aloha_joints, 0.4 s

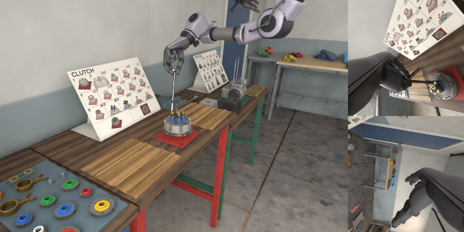R joints 72 -4 16 104 97 -152, 643 -365 508, -59 -67 -45, 68 -71 16, 96, tips 15 -12 123, 26 105 124, 5 106 125, -16 106 122, -40 102 103. L joints 20 3 65 -41 -82 35, 486 419 263, -46 33 -83, -71 -70 12, 0, tips 15 -38 124, 21 -52 126, 5 -54 125, -12 -43 56, -28 -40 51. Torso joints 768. Base. Camera -246 1052 492, 69 -60 -40, -65 -76 2
[0.348, 0.047, 1.141, -0.709, -1.438, 0.607, 0.00, 0.015, -0.038, 0.124, 0.021, -0.052, 0.126, 0.005, -0.054, 0.125, -0.012, -0.043, 0.056, -0.028, -0.040, 0.051, 1.253, -0.067, 0.284, 1.817, 1.684, -2.649, 1.00, 0.015, -0.012, 0.123, 0.026, 0.105, 0.124, 0.005, 0.106, 0.125, -0.016, 0.106, 0.122, -0.040, 0.102, 0.103, 0.768, 0.000, 0.000, 0.000]

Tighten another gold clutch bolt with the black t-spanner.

[0.267, 0.104, 1.302, -0.578, -1.440, 0.591, 0.00, 0.019, -0.069, 0.110, 0.020, -0.036, 0.118, 0.005, -0.041, 0.118, -0.012, -0.044, 0.056, -0.027, -0.040, 0.051, 1.257, -0.067, 0.276, 1.818, 1.684, -2.645, 1.00, 0.015, -0.012, 0.123, 0.026, 0.105, 0.124, 0.005, 0.106, 0.125, -0.016, 0.106, 0.122, -0.040, 0.102, 0.103, 0.768, 0.000, 0.000, 0.000]
